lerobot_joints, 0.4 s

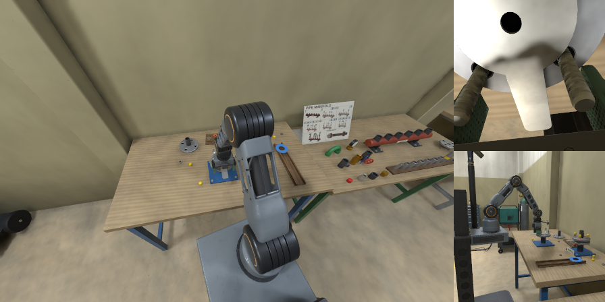R joints 3 34 113 0 33 8, 475 -20 933, 0 0 -100, -19 -98 0, 94. Torso joints 583. Base. Head -21 48. Camera 14 138 1610, 63 -24 -74, -36 -93 0
{"j1.pos": 2.9, "j2.pos": 34.3, "j3.pos": 113.4, "j4.pos": 0.4, "j5.pos": 32.6, "j6.pos": 7.5, "grip.pos": 100, "t1.pos": 583.5, "forward.pos": 0.0, "left.pos": 0.0, "turn_left.pos": 0.0, "pan.pos": -20.9, "tilt.pos": 47.7}

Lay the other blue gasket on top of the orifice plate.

{"j1.pos": 2.9, "j2.pos": 28.3, "j3.pos": 113.7, "j4.pos": 0.3, "j5.pos": 38.3, "j6.pos": 7.6, "grip.pos": 100, "t1.pos": 583.5, "forward.pos": 0.0, "left.pos": 0.0, "turn_left.pos": 0.0, "pan.pos": -20.9, "tilt.pos": 47.7}
